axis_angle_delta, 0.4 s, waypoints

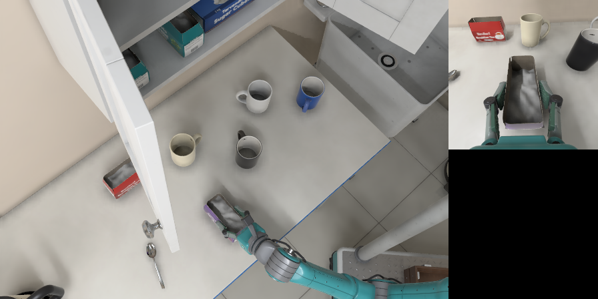R 912 -201 71, 61 -61 -50, -71 -71 0, 60. Camera 966 155 1480, -2 -38 -93, -100 -7 5

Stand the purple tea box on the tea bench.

position: -0.1 0.0 -0.3; rotation: -0.73 -0.66 0.16 0.1; gripper: 5.4
